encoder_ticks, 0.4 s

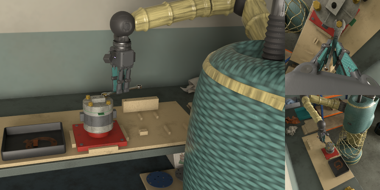R joints 118 42 69 116 107 79 -12, 647 -112 179, 2 0 -100, 99 -15 2, 14. Torso joints 552. Base. Camera -247 658 642, 66 -65 -38, -69 -72 3
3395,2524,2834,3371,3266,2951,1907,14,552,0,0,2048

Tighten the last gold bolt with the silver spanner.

3406,2524,2827,3388,3284,2945,2036,0,551,0,0,2048
